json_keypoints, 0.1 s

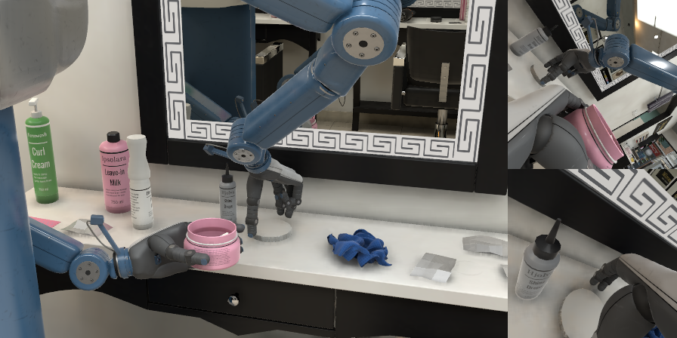R 482 -417 38, 0 1 -100, 94 -34 -1, 124, tips 22 -6 176, 34 139 178, 9 139 178, -14 57 94, -30 55 85. L 164 -391 119, -23 -96 14, -97 24 0, 109, tips 22 -3 178, 30 -142 179, 5 -126 179, -18 -132 172, -39 -129 154. Camera -983 -801 746, 90 26 -35, 27 -96 -1
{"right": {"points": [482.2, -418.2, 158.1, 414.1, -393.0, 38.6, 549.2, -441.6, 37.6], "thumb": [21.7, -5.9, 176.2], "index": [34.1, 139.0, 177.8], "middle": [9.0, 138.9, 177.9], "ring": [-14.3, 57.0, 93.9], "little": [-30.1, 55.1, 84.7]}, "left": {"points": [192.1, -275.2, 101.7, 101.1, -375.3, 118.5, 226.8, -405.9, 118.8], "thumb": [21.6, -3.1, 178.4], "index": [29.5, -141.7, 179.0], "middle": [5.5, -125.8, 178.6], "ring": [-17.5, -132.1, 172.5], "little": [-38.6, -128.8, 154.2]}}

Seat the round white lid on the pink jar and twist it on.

{"right": {"points": [482.4, -418.2, 152.7, 414.6, -393.1, 33.1, 549.5, -441.8, 32.4], "thumb": [21.7, -6.0, 176.2], "middle": [9.0, 138.6, 177.3], "ring": [-14.4, 57.2, 93.1], "little": [-29.7, 55.6, 84.6]}, "left": {"points": [192.1, -275.3, 101.8, 108.5, -377.2, 118.6, 219.3, -404.2, 118.9], "thumb": [21.6, -22.1, 179.4], "index": [28.7, -131.2, 182.0], "middle": [6.4, -116.9, 177.6], "ring": [-17.4, -132.3, 172.5], "little": [-39.7, -133.9, 152.0]}}
